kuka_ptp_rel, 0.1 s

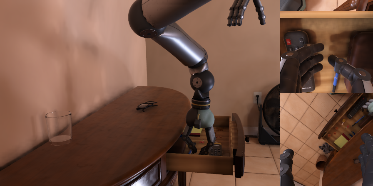R joints 135 28 -126 98 -74 37 62, 544 -198 1075, 0 0 -100, 0 100 0, 126, tips 0 -75 145, 23 74 147, 0 74 147, -23 74 147. L joints 71 20 -106 86 -67 -20 16, 485 99 657, 4 5 -100, 76 65 6, 8, tips 0 12 142, 23 -13 145, 0 -13 145, -23 -13 145. Torso joints 689. Camera -256 715 1043, 86 -47 -19, -49 -87 -5

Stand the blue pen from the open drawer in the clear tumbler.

L: PTP_REL {A1 -0.42, A2 0.65, A3 0.56, A4 0.61, A5 0.80, A6 -1.06, A7 1.92}
L: GRIP(20.1)
